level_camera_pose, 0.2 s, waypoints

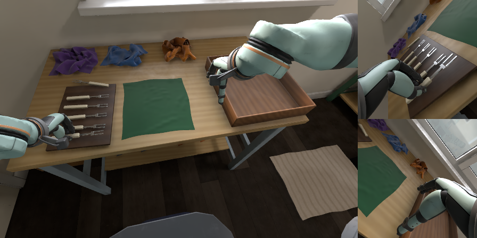R 116 318 313, 0 100 0, -18 0 98, 81, tips 13 -10 103, 18 89 104, 3 90 105. L -307 443 219, 0 100 0, 18 0 -98, 8, tips 13 -29 104, 18 -48 105, 3 -49 105. Base. Camera 488, 4 84 54, 100 -5 0
R529580328500600500482500598081t500500500i500500500m500500500 L423611305500600500518500402008t500500500i500500500m500500500 B500500500

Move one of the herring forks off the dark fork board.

L425608306500600500518500402000t503481493i499514494m501507497 B499499500
